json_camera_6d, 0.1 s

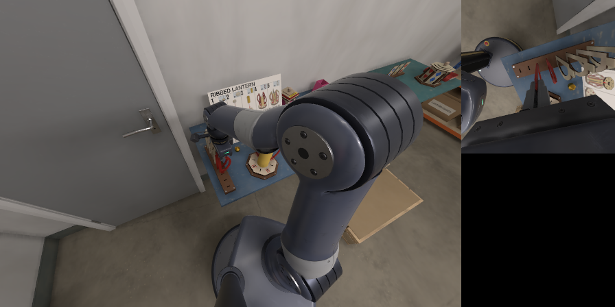R -37 14 636, 0 56 83, -41 -76 51, 4. Base. Camera 716, 0 -56 -83
{"arm": {"position": [-0.037, 0.014, 0.636], "rotation": [-0.911, 0.344, -0.226, -0.412, -0.757, 0.507], "gripper": 0.004}, "base": [0.000, 0.000, 0.000]}

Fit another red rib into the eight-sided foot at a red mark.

{"arm": {"position": [-0.019, -0.011, 0.599], "rotation": [-0.955, 0.243, -0.168, -0.295, -0.824, 0.484], "gripper": 0.000}, "base": [0.000, 0.000, 0.000]}
